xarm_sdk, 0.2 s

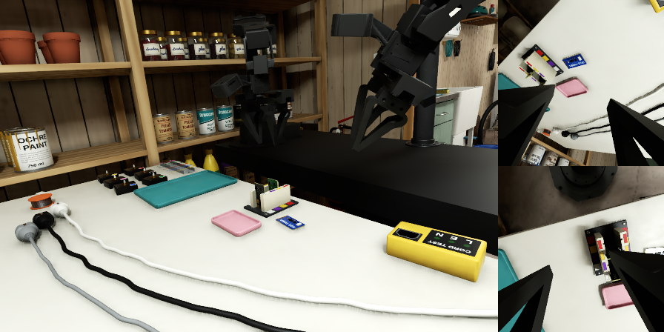R 307 -68 132, -1 1 -100, -10 99 1, 50. L 320 177 163, 27 -48 -83, 72 67 -15, 46. Camera 680 455 248, -51 -82 -26, -83 54 -9
right.set_servo_cartesian([306.8, -67.9, 131.9, 179.4, -0.3, -174.1])
right.set_gripper_position(644)
left.set_servo_cartesian([320.0, 177.0, 163.2, -169.6, 32.1, 138.5])
left.set_gripper_position(595)

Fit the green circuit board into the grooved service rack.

right.set_servo_cartesian([305.8, -69.5, 131.7, 179.5, -0.4, -174.1])
left.set_servo_cartesian([320.2, 176.8, 163.4, -169.7, 32.2, 138.4])
